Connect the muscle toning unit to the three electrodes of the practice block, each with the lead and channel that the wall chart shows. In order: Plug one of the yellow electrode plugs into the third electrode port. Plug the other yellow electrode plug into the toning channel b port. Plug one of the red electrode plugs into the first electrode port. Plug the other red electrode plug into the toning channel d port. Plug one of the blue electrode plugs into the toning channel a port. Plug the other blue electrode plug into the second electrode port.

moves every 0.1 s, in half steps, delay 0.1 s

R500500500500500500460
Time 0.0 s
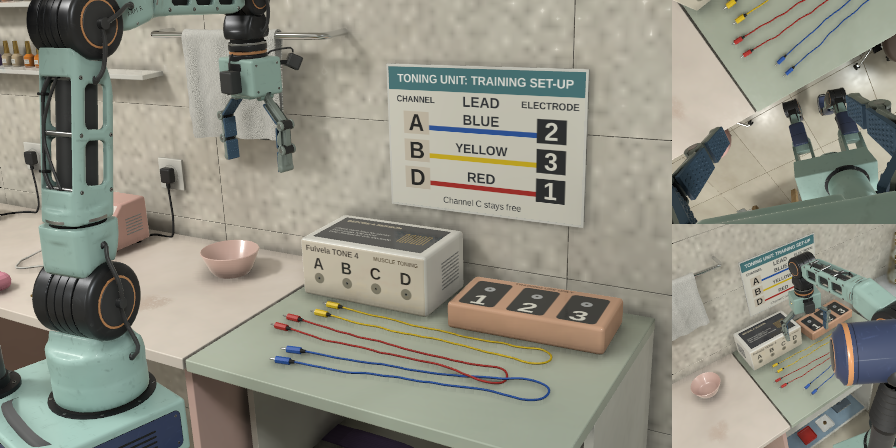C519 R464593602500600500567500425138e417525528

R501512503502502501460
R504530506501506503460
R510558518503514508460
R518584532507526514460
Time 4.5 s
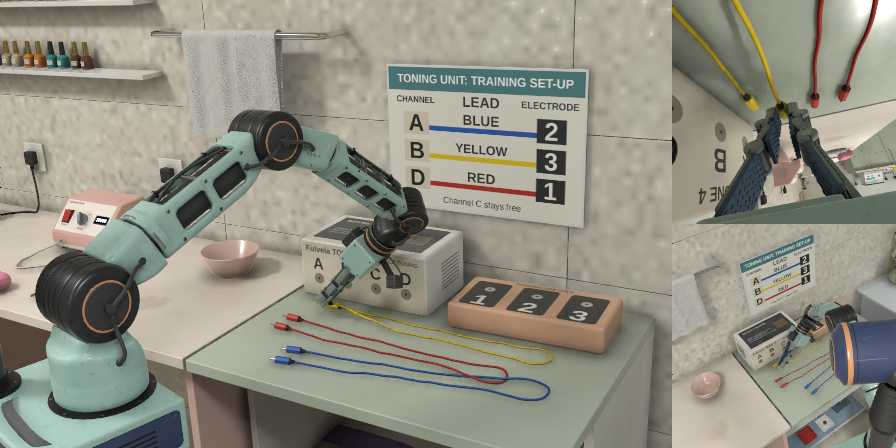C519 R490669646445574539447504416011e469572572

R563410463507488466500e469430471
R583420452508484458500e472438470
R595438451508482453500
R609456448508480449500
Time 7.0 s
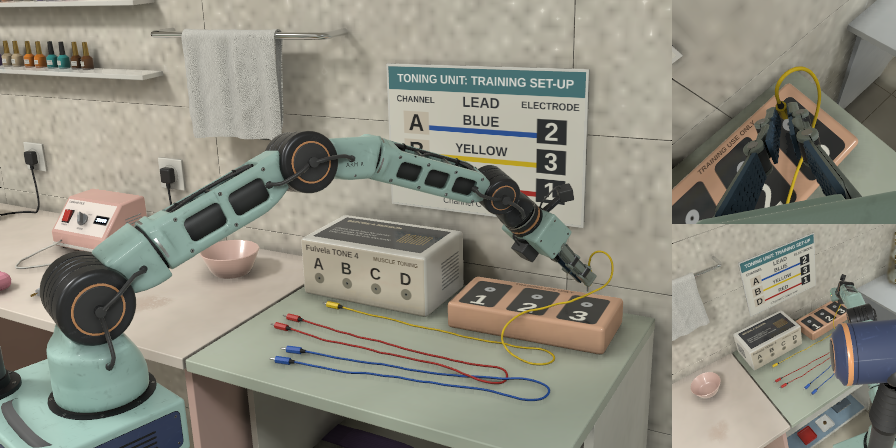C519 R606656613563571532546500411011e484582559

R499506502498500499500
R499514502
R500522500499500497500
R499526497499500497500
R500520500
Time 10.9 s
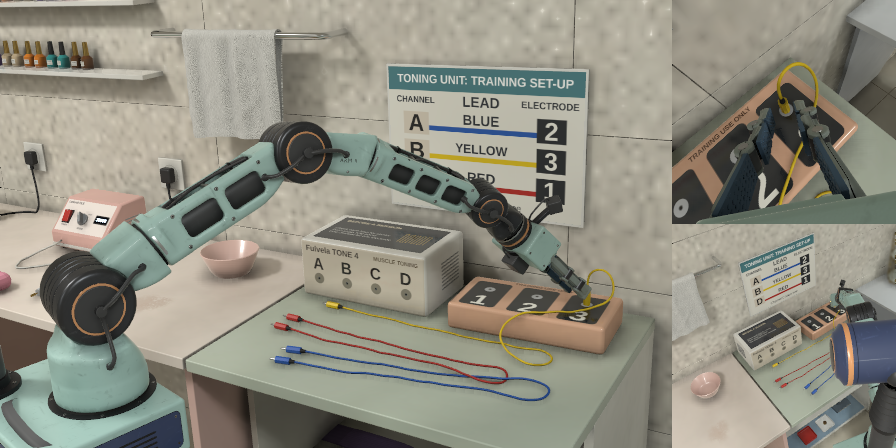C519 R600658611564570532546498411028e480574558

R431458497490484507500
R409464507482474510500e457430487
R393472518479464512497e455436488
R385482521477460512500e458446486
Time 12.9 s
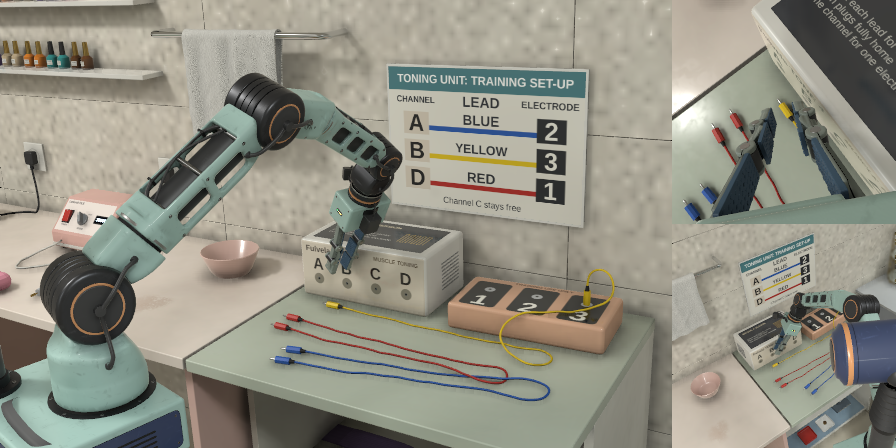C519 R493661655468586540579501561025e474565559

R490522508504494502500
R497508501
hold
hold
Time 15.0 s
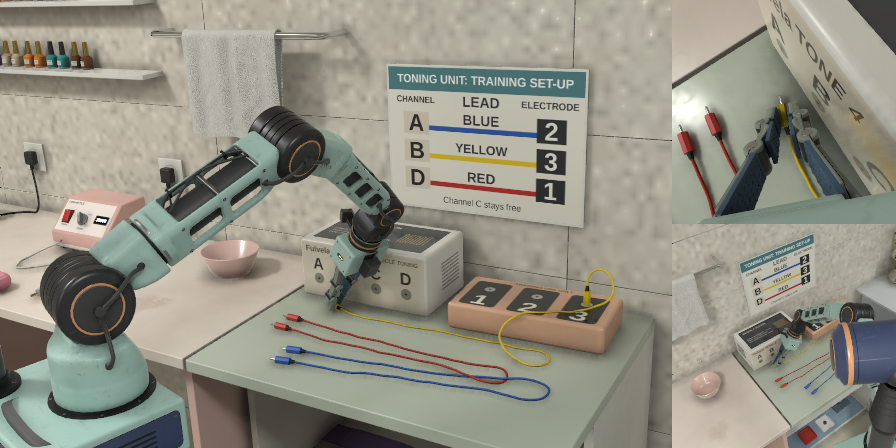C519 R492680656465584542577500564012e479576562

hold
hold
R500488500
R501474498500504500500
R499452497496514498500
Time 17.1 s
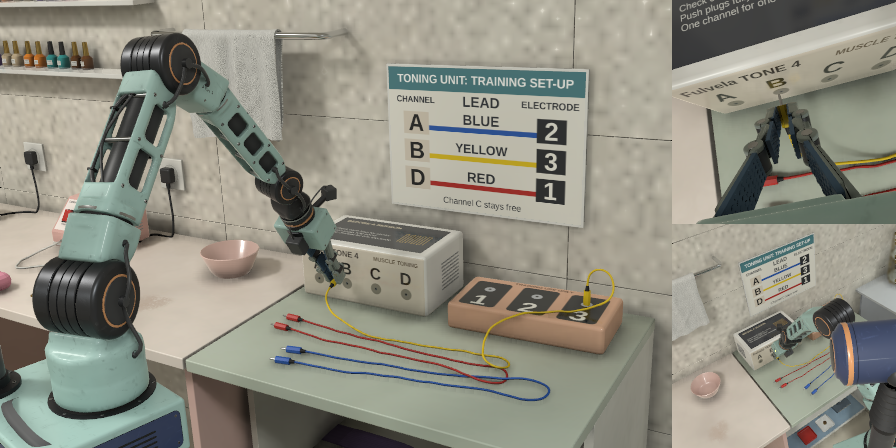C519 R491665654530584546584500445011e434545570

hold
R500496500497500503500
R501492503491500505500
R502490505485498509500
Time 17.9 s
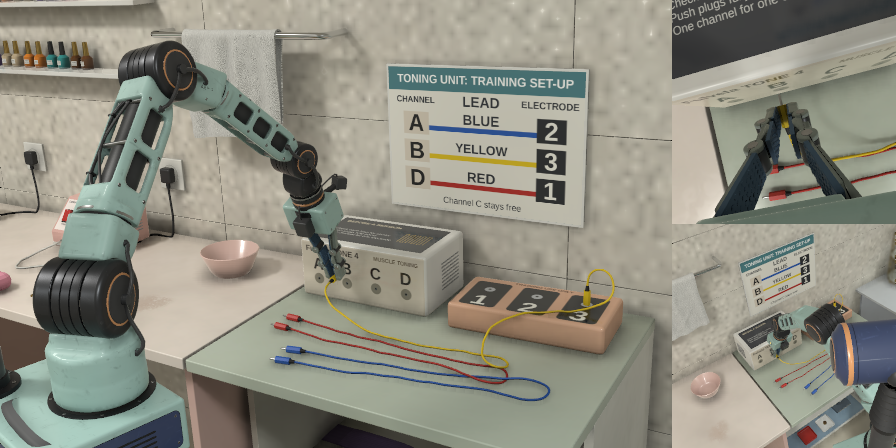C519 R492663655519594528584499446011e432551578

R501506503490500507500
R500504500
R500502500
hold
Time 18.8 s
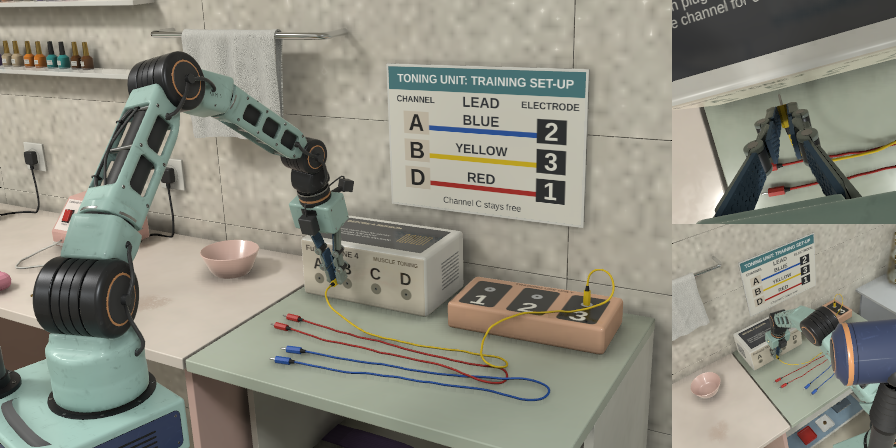C519 R493666655516596524584500446011e434555581

R504518506
R506512507e499512513
R507504510e497512512
R504500511e501508507
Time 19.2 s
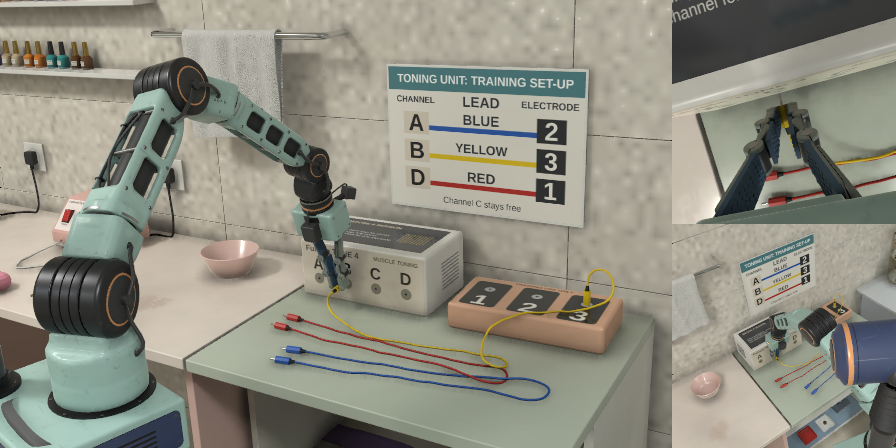C519 R494670657515596524584501445011e434557583

R506498507
R503498508
hold
hold
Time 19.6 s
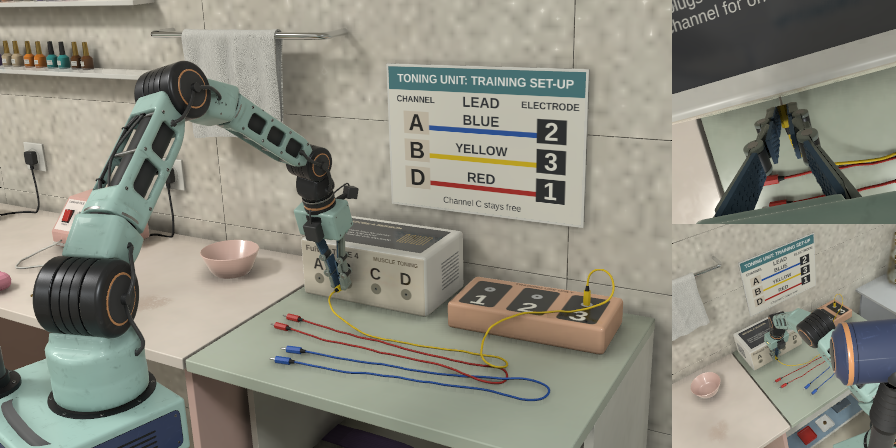C519 R495670658515596524583500445011e435558584

R505498509
R507498514
R511496518
R512496521
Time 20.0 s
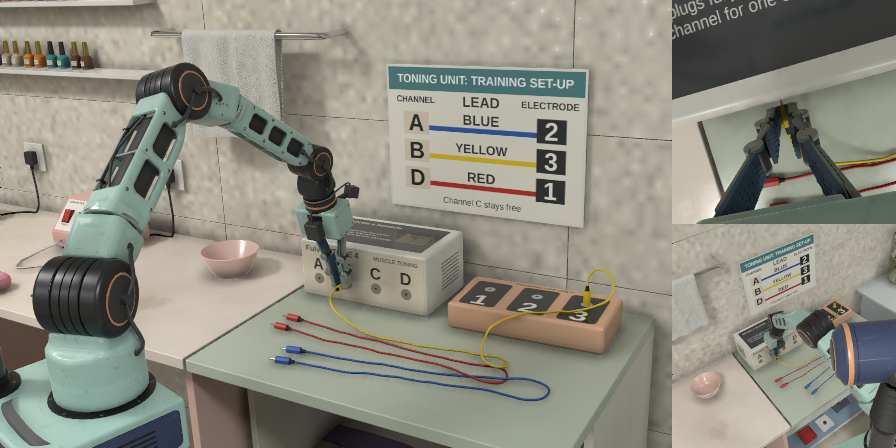C519 R495670659515596523583500445011e435560585

R512496521
R512496521
hold
hold
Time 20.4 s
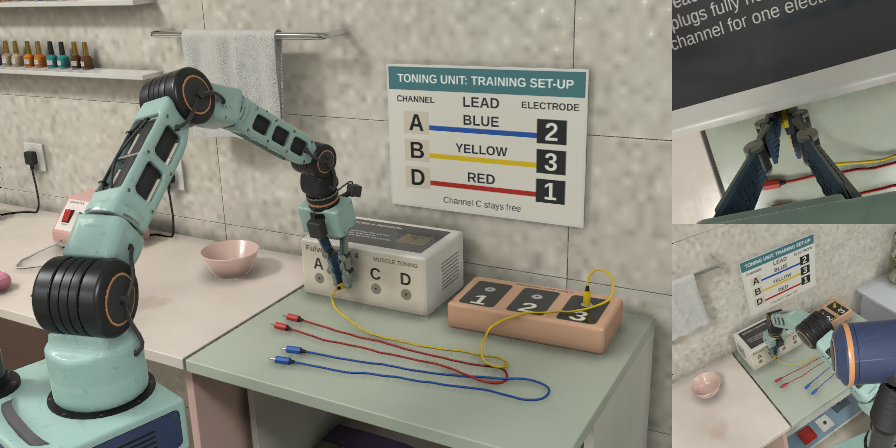C519 R496669660514596522584500445011e436561586

R507498510
R502498505
R499500502
R498500499
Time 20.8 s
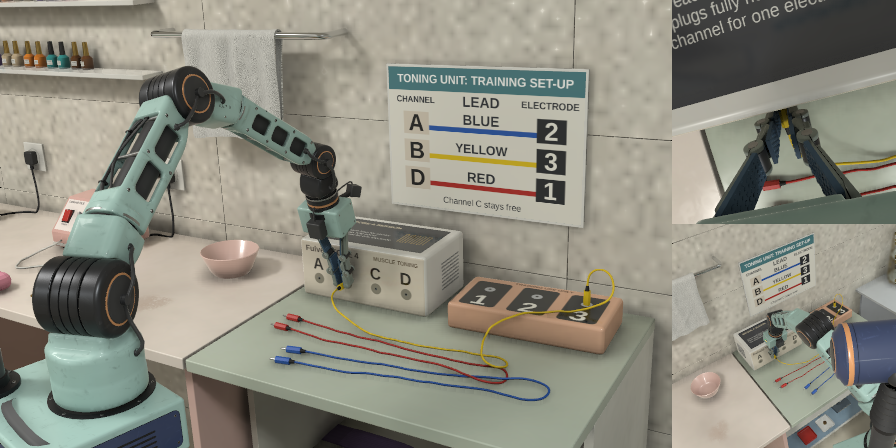C519 R496670660515596524584500445011e436560585

R498500499
hold
hold
R498500499500500500516
hold
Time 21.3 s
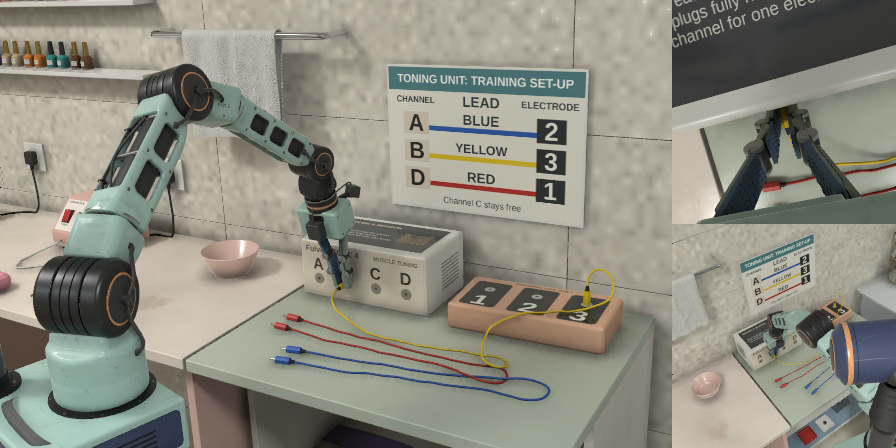C519 R496670660516596524583500445011e435559585

hold
hold
hold
hold
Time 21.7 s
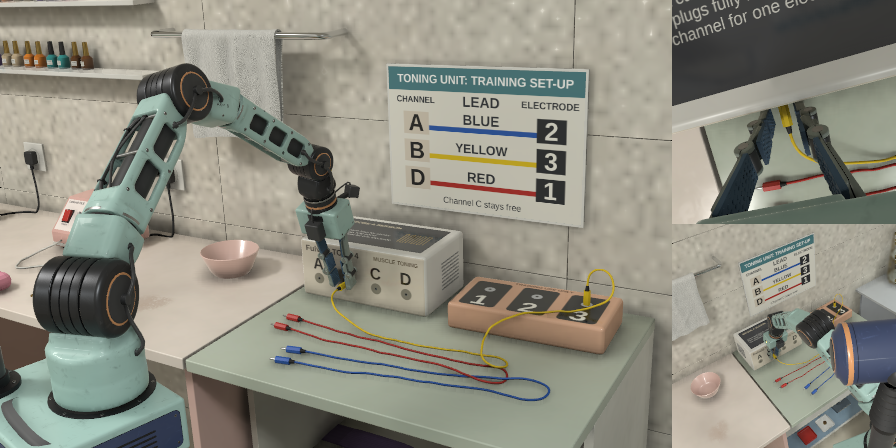C519 R495670660516596524584500445028e435559585

R501494498
R499484497
R494470493499502502500
R492458490500506504500
R485456484503514512518
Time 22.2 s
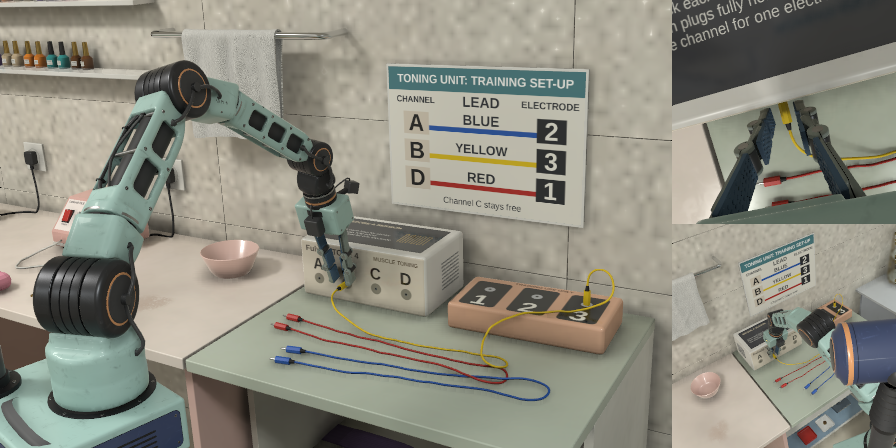C519 R495665659515596524583501444028e434556582

R478464481505526522500
R474478480508536530520
R470490480508540536500
R470496478505544542500
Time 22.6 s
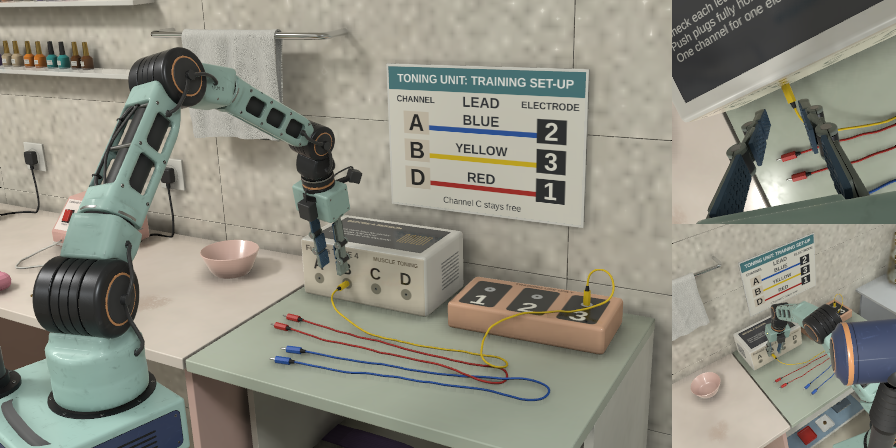C519 R490658655504596527567518428048e436551577

R469498477503546543500
R470500478501546542500
R471500481498544543500
R471502481496544544500
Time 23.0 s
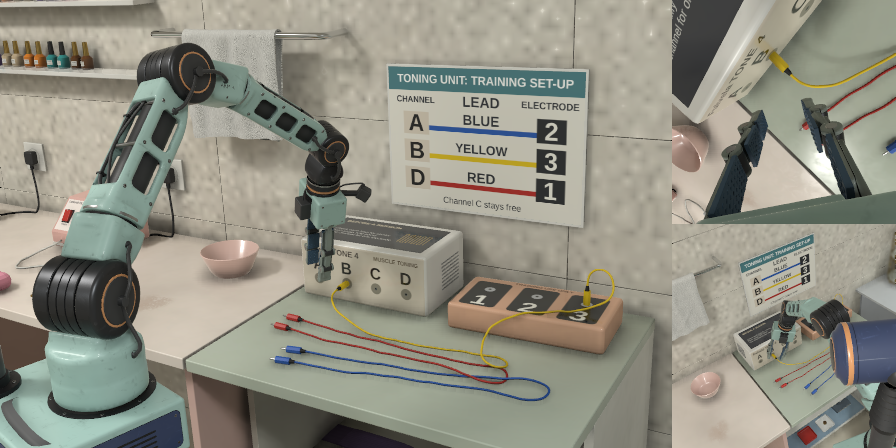C519 R483658650484593532529535411048e440550573

R473504481494542543500
R475506482491542544500
R478510481490542546500
R479516484488540545500e527524508
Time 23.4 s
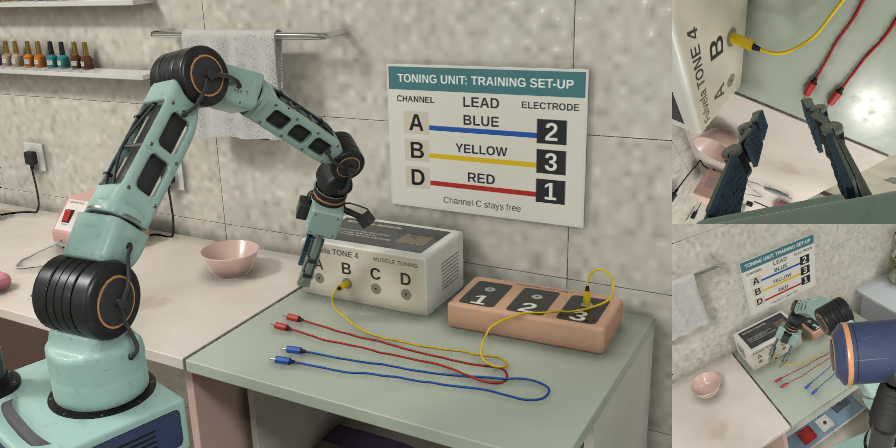C519 R477659646464586536486533407048e446552572

R484522486484538545500
R489534491482534545500
R494544493484530541500
R497544497486524531500
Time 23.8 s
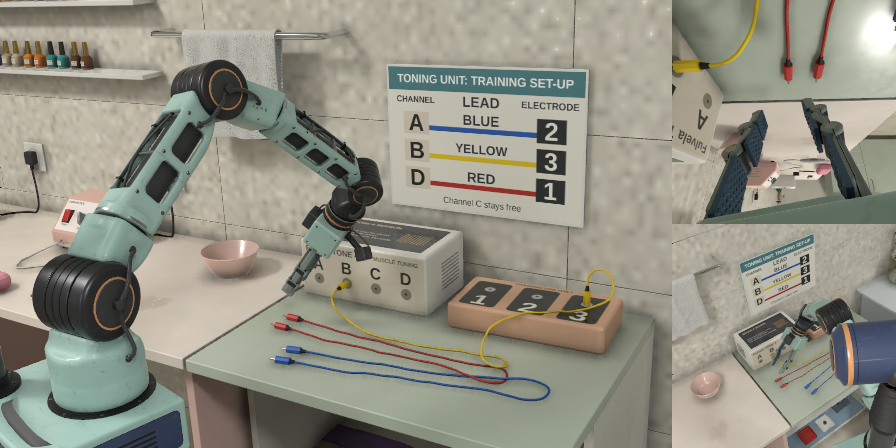C519 R474665644447575539452512413048e454561576

R498536499492514518500
R500522500497506507500
R500510500499504502500
hold
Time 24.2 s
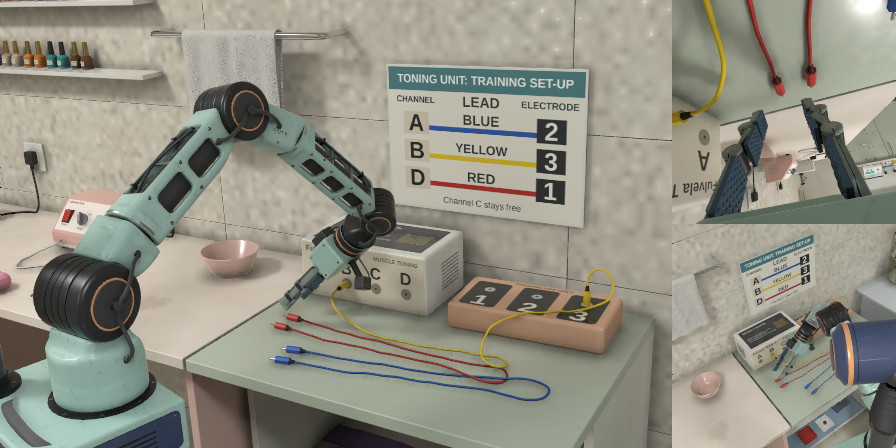C519 R473671643442571540443500418048e458566577

R501498498500500500500
hold
hold
R499510502500500500480
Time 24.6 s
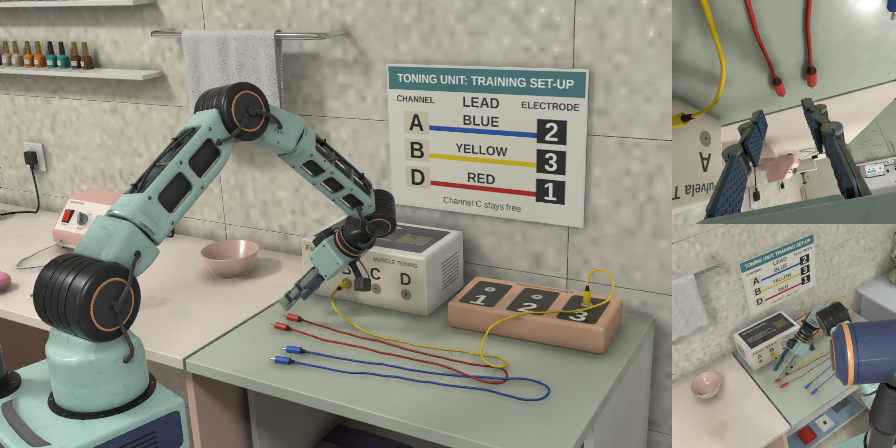C519 R473671643442570541443500418048e458566577

R497522501
R497532501499498497500
R497534501
R497528501
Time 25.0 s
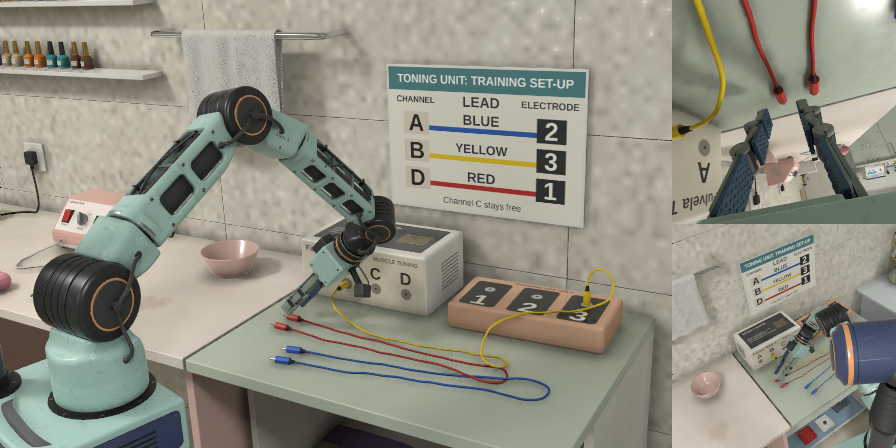C519 R473676643442571540444500417028e459569579

R500520500
R500512500
hold
R500502500
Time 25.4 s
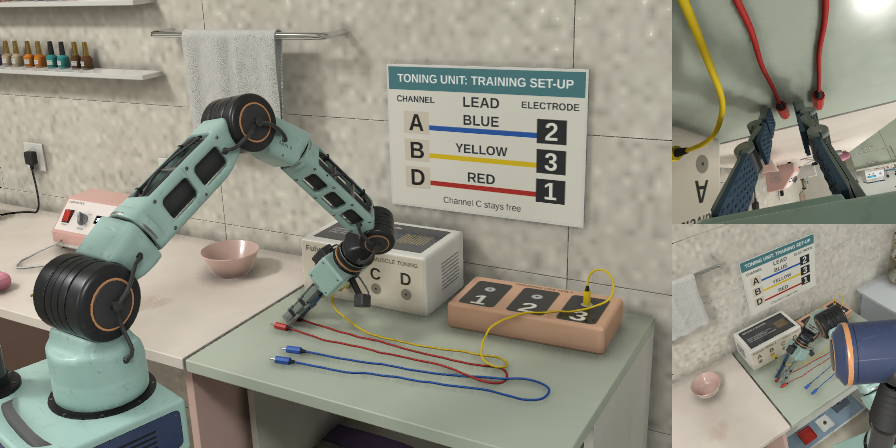C519 R473680643442571540444500417028e460571579

R500502500500500500472
hold
hold
hold
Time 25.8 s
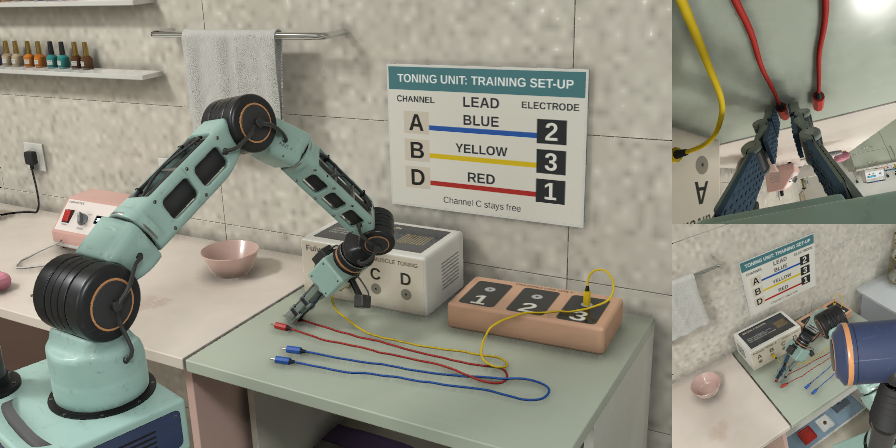C519 R473680643442571540444500417012e460571579

hold
hold
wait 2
R502488501
R503470499501500498500
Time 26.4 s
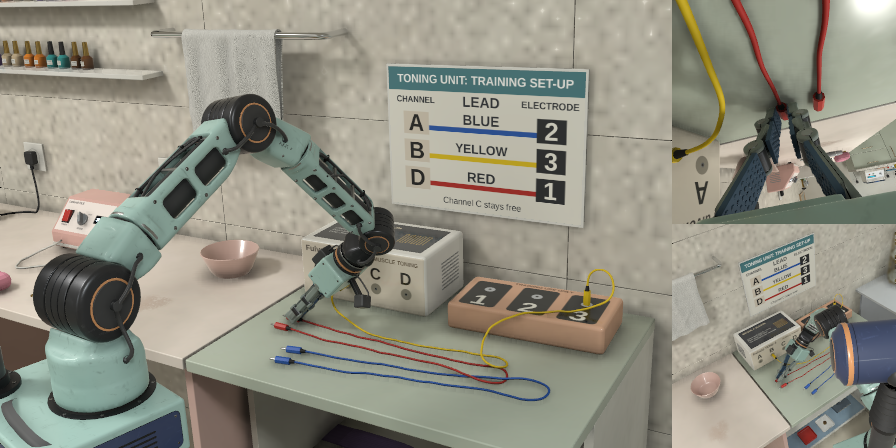C519 R473680643442571540444500417011e460570579

R513442491503498493500
R523420482506494487500
R545408468509488475500e468432464
R564408456512482464500e465430456
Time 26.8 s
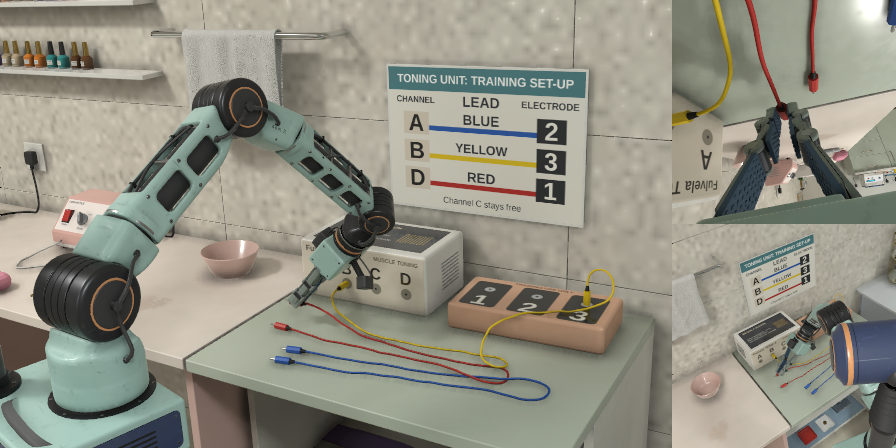C519 R477666641447574541446508416011e455558573

R579422450516478455500e470436449
R592442447517476448500e478446451
R598460452516474446500e484460458
R605472457512472444500
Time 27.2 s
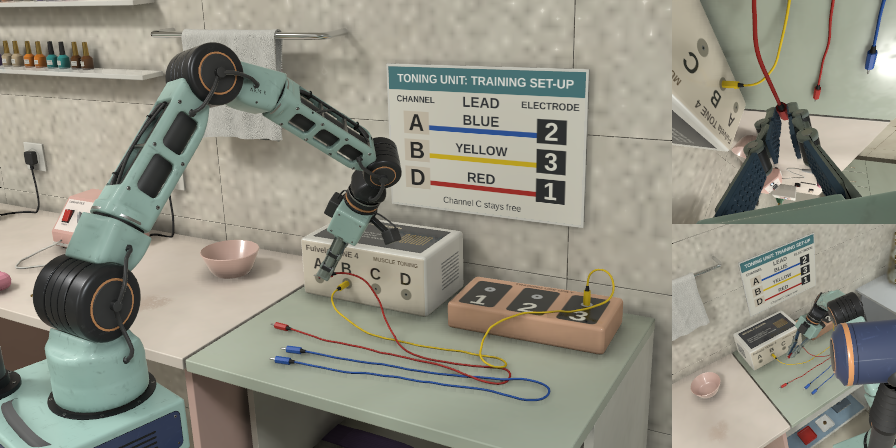C519 R495650629469585544469534411011e449546562

R609486468510472443500
R613492478508472442500
R619498490505472441500
R622500502503472440500
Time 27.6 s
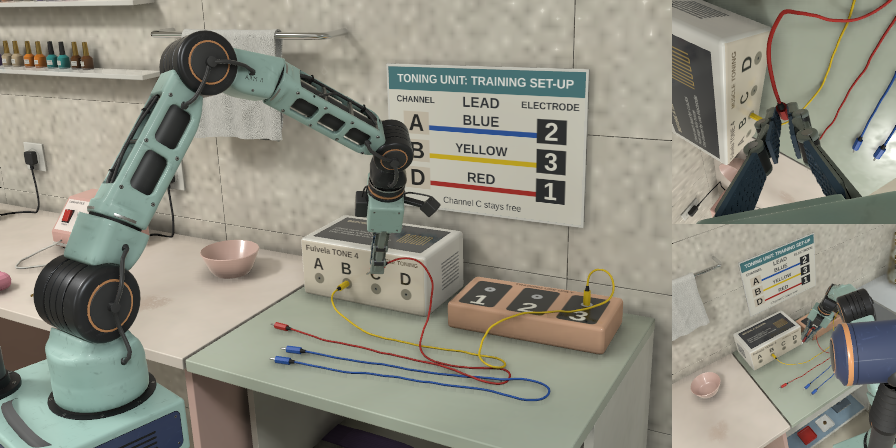C519 R519647623497589546507546412011e451545558

R625504515500472441500
R625508524496474441500
R618514536494474440500
R605520545494476440500
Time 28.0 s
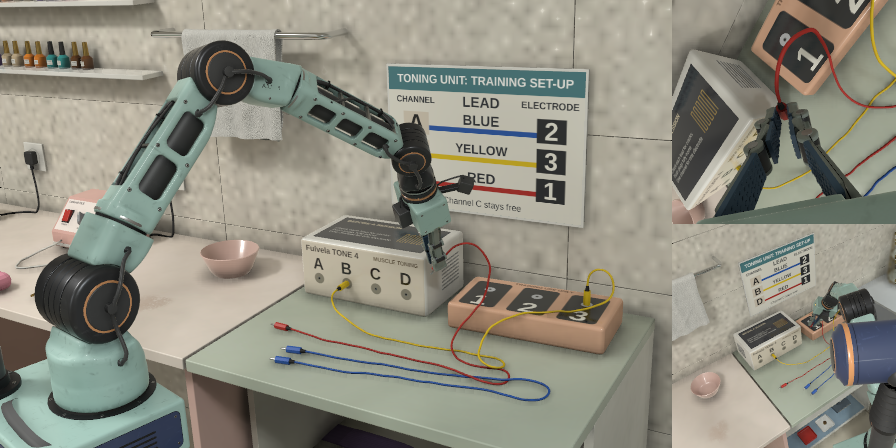C519 R547648626526585546544532416011e459551561

R586528548492478444500
R564532544492482450500
R539530535494488464500
R519524522496492479500
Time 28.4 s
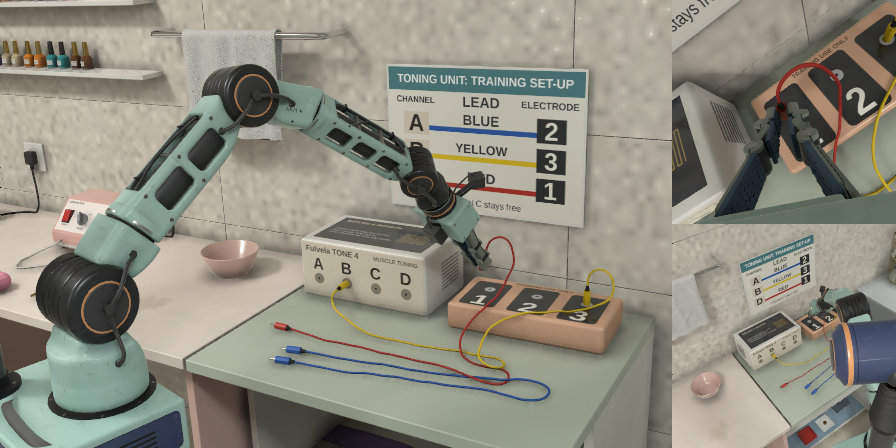C519 R564655635549574547565505424011e465559564

R504512511
R498506504
R499500502500500500500
R499502502
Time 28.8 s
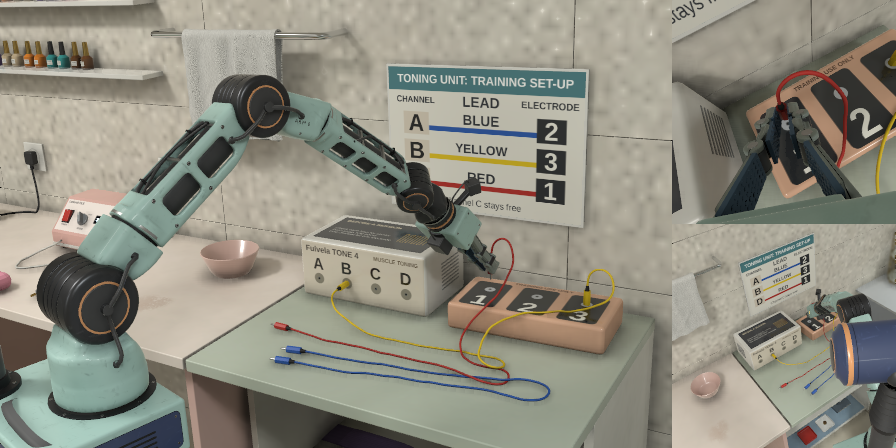C519 R566657637552571547567500426011e467560563

hold
R499508502
R499514502499500497500
R499520502497500497500
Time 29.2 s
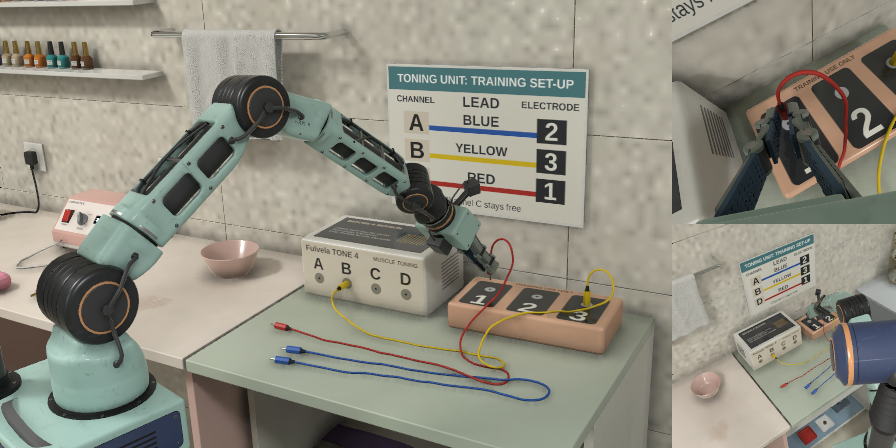C519 R566658637553571547567499426011e467561563

R497522503497500497500
R498520504
R498516499
R501510498
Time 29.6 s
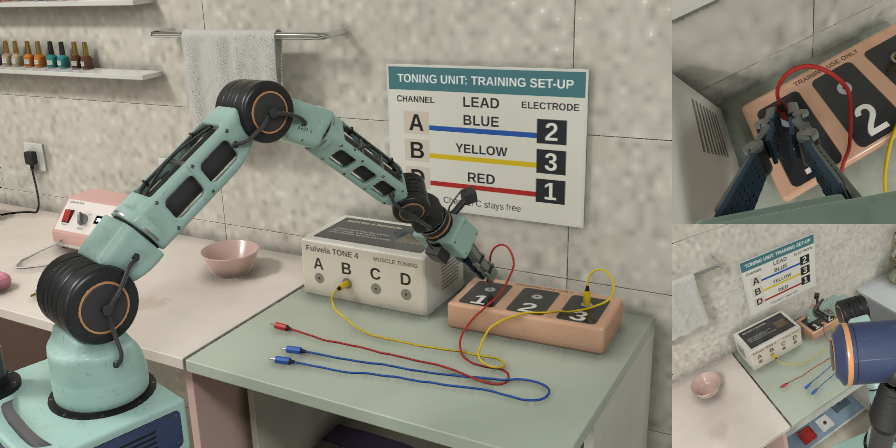C519 R565663637554570546567497426011e469563564

R498508499
R498508499
hold
hold
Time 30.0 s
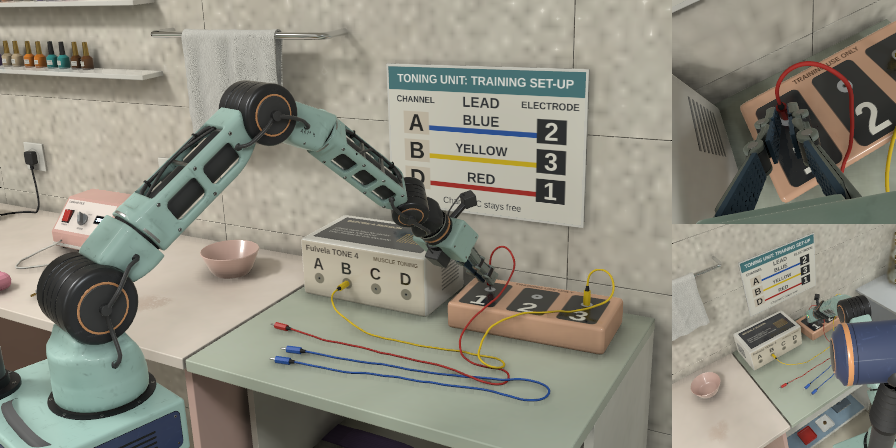C519 R565663637555570546567497426011e470563563

R498512499
R498518499
R498526499
R496528498
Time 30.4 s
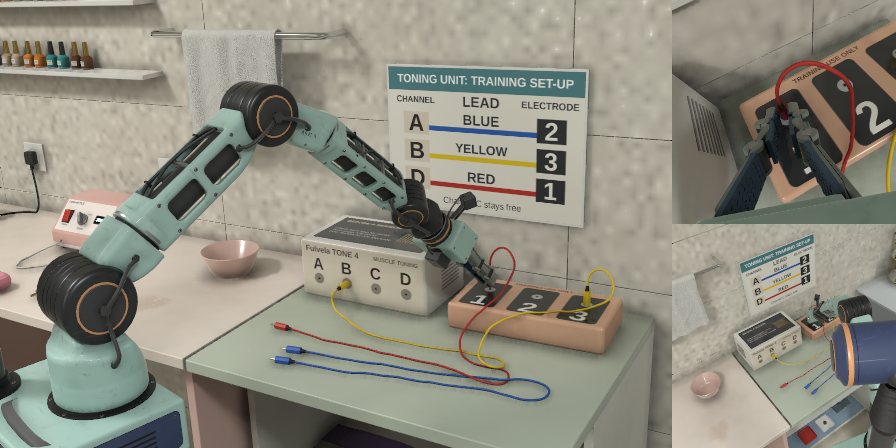C519 R565664637555570546567497426011e471564562

R496530498
R496532498
hold
hold
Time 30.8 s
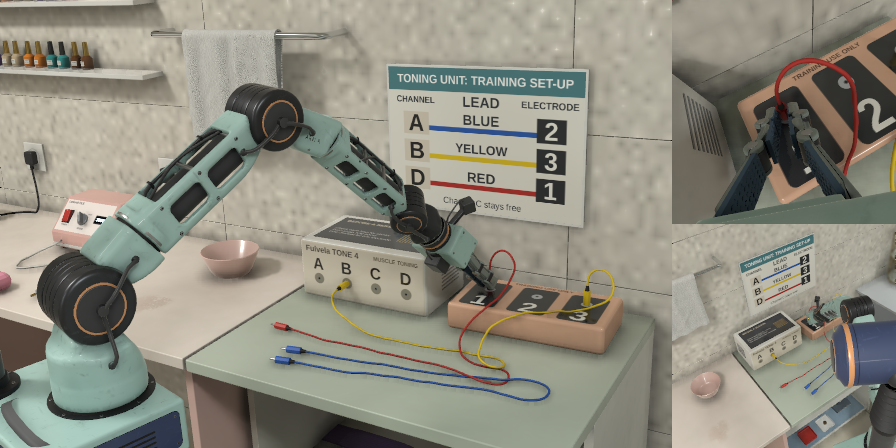C519 R565666637556569547567497426011e472565561

hold
R496514498
R498506499
R500500500
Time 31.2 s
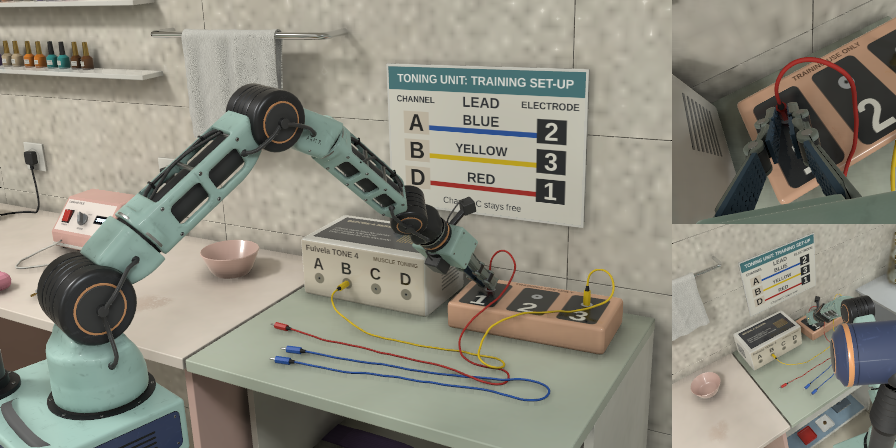C519 R566666637555569547567497426011e472565562

R500498500
R500496500
hold
hold
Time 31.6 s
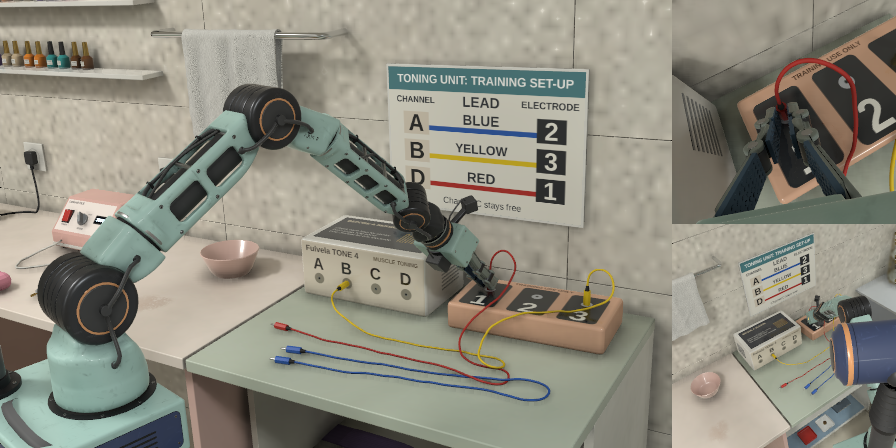C519 R566666637554570546567497426011e470565563

R500496500500500500516
hold
hold
hold
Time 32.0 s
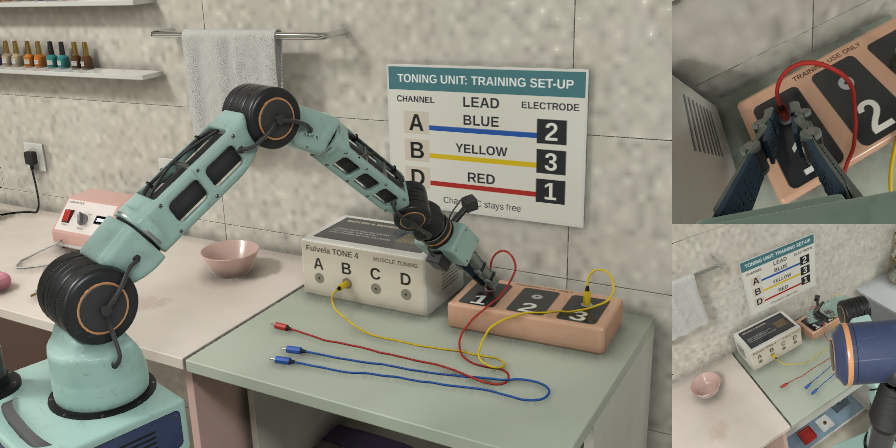C519 R566665637554570546567497426027e470564563

hold
hold
R496498498
R492490494
R486476487
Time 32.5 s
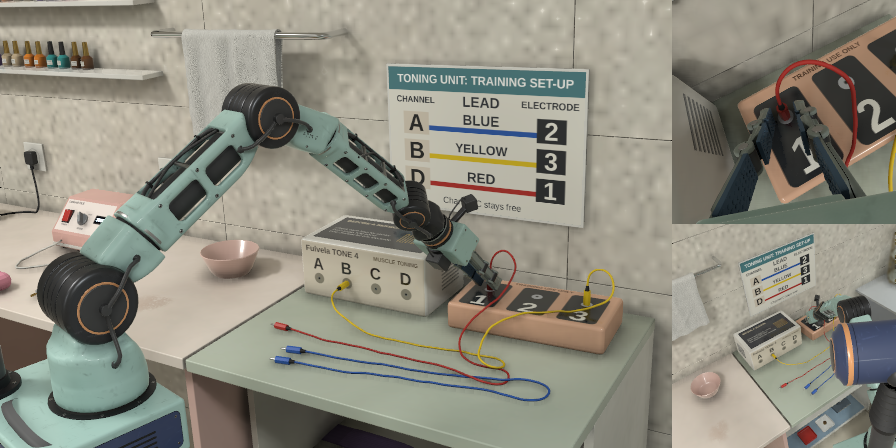C519 R565665637554571546567497426028e470563563

R479462479
R469458471495494502500
R460462462488484503500e464452484
R446474458479472504520e458454486
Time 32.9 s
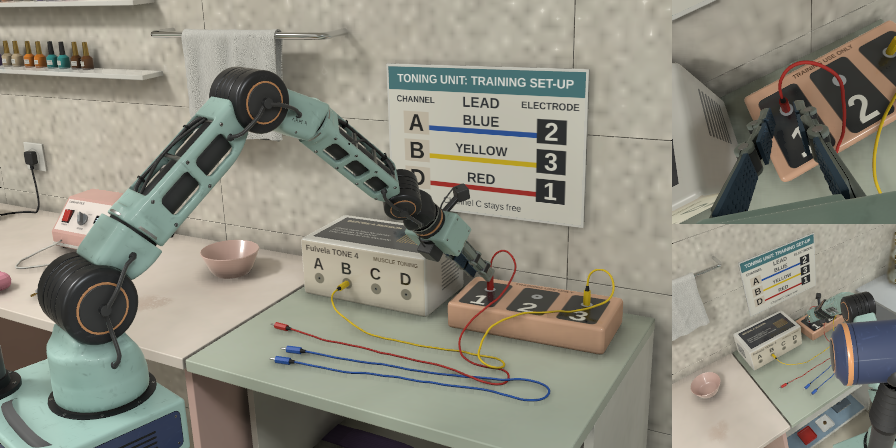C519 R559657632552572546570495428028e464554558

R427482454469460501500e454454486
R408490452464454501500e449454486
R394494457464450501500e446456484
R384498465466448502500e446460482
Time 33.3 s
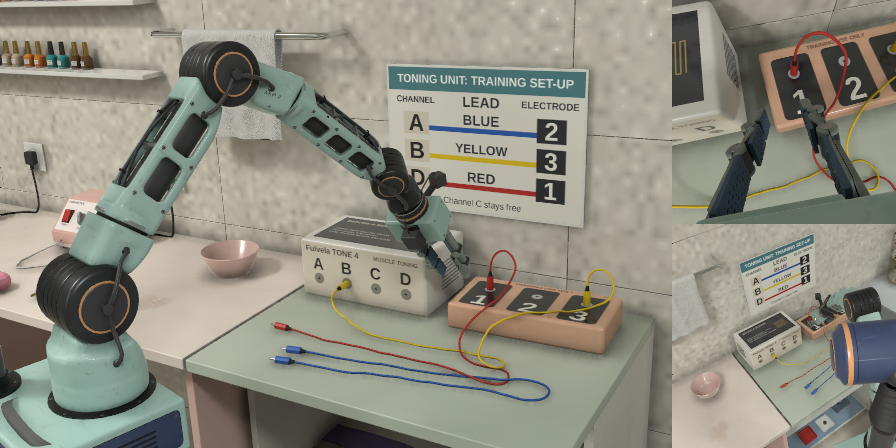C519 R542653622538582543588483455048e453543554

R378498474470448504500e448464483
R377498482472446505500
R378500493473444506500
R379502505476442509500
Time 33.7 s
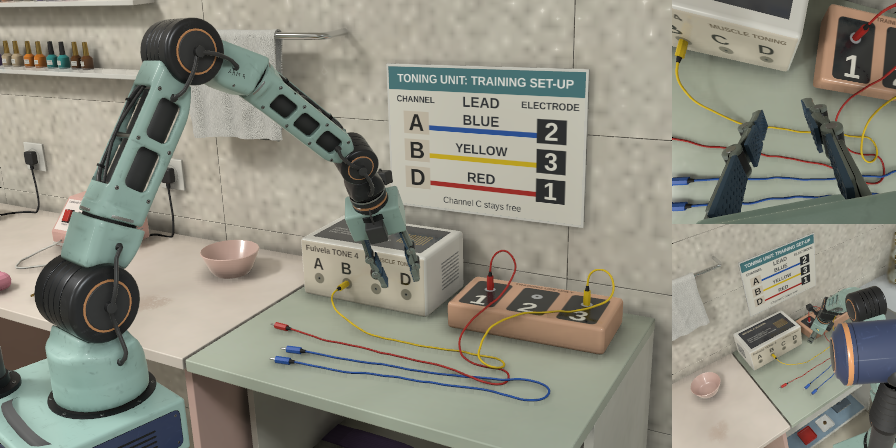C519 R515652617521591536598479498048e443536550

R386506514480442511500
R390510525482440510500
R394518536484440510500
R402530543488442512500
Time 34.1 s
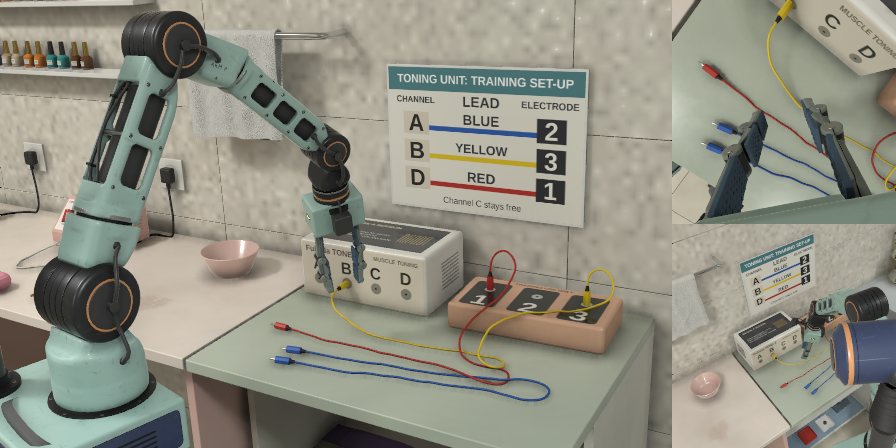C519 R491653621501596527590487543048e440536552

R406542548492442514500
R418552546496448514500
R434562540499458513500e525544551
R454558530500470509500e521538542
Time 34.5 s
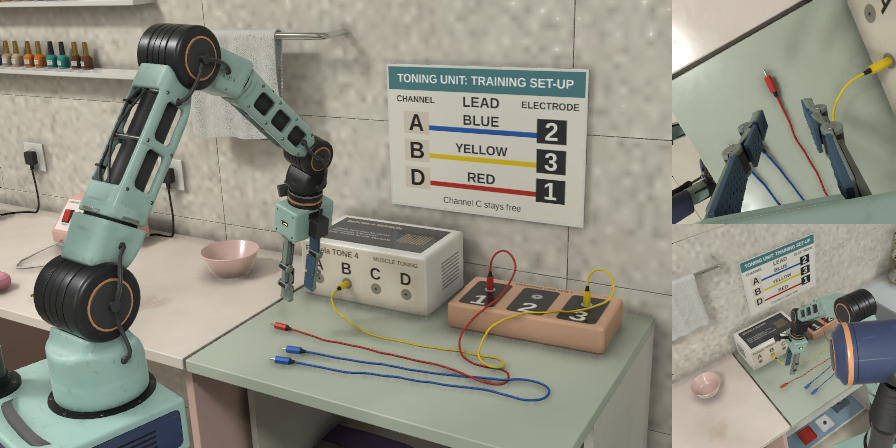C519 R471663632482597518565498576048e446544562

R475542517500484504500
R491520505
R497508501502498501500
hold
